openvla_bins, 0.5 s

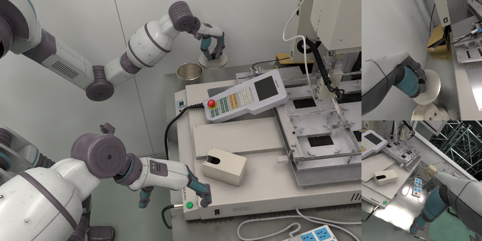R -18 185 848, 11 68 73, 99 -12 -3, 119, tips 21 -14 152, 30 130 154, 6 130 155. L 134 -273 1496, 11 67 73, -83 47 -31, 12, tips 21 -41 152, 34 -72 154, 8 -74 154. Camera 1835, -10 -67 -73

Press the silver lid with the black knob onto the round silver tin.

128 128 128 128 128 128 255 128 128 128 128 128 128 128 128 128 77 133 129 128 129 128 0 128 128 128 128 128 128 128 128 128
